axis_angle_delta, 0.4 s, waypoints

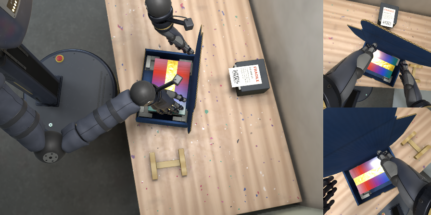R 539 -134 169, -1 72 -69, 51 -59 -62, 30, tips 56 104 74, 27 143 97, 4 153 102, -18 145 98, -40 123 85. L 543 -75 238, -17 -73 -67, -58 -47 66, 29, tips 55 -104 74, 27 -143 97, 4 -153 102, -17 -145 98, -40 -123 85. Base. Camera 535 -454 1266, -1 21 -98, 100 6 1

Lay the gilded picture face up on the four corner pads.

right position: -0.7 0.8 0.5; rotation: -0.48 -0.53 0.70 24.8; thumb: 0.0 0.0 0.0; index: 0.0 0.0 -0.1; middle: 0.0 0.0 0.0; ring: 0.1 -0.1 0.1; little: 0.0 0.0 0.0
left position: -1.4 -1.4 5.6; rotation: 0.35 -0.43 -0.83 24.8; gripper: 2.9; index: 0.0 0.0 0.0; middle: 0.0 0.1 0.0; ring: -0.1 0.0 -0.1; little: 0.0 0.0 0.0
base: 0.0 0.0 0.0
